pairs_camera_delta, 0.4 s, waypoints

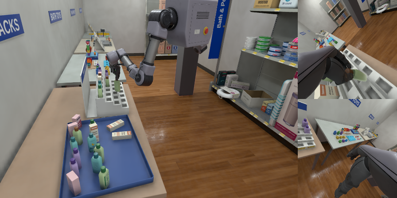R 147 -516 1671, -3 90 44, -66 -35 66, 96, tips 15 -12 123, 26 105 124, 5 106 125, -16 106 122, -40 102 103. L -252 -169 1471, -8 88 47, -4 46 -88, 13, tips 15 -30 124, 21 -58 124, 5 -60 125, -12 -43 55, -28 -40 51. Base. Camera 742, 3 -90 -44

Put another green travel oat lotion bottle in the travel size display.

R: rotation rx=-0.1 ry=+0.0 rz=+0.0 | L: position x=-29 y=-35 z=+60 rotation rx=-0.3 ry=+24.1 rz=+11.1 grip=-13 thumb thumb_x=+1 thumb_y=-11 thumb_z=-3 index index_x=+0 index_y=+4 index_z=+0 middle middle_x=+0 middle_y=+7 middle_z=-3 ring ring_x=+0 ring_y=+0 ring_z=+0 little little_x=+0 little_y=+0 little_z=+0 | base forward=+0 left=+0 turn_left=+0.0
